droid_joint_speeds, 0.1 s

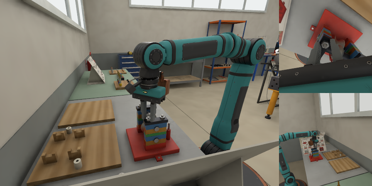R joints -12 -12 106 0 86 150, 518 98 1014, 0 0 -100, 67 -74 0, 25. Base. Camera 666 551 1282, -23 -91 -34, -97 25 -1

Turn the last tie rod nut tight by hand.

[0.00, 0.00, 0.00, 0.00, 0.00, -2.02, 0.77, 0.000, 0.000, 0.00]
